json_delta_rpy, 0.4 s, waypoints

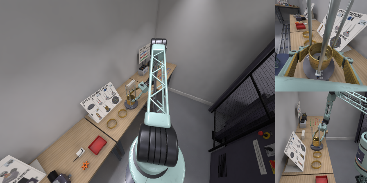R 514 -465 129, 42 76 -50, 87 -49 0, 108. Camera 25 141 987, 39 -60 -70, -84 -54 0

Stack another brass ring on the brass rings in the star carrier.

{"arm": {"position": {"x": -0.7, "y": -0.4, "z": -2.8}, "rotation": {"roll": -0.2, "pitch": 0.0, "yaw": 0.0}, "grip": 0.69}}
